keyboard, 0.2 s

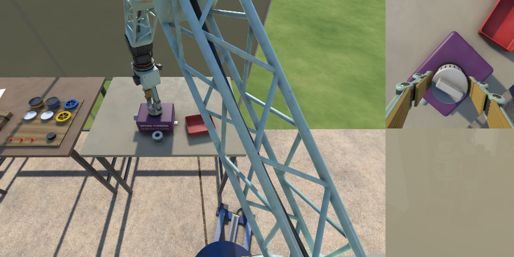R -211 679 679, 0 100 0, 59 0 -81, 84. Base. Camera 832, 0 79 61, 100 0 0

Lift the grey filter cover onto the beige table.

> e18
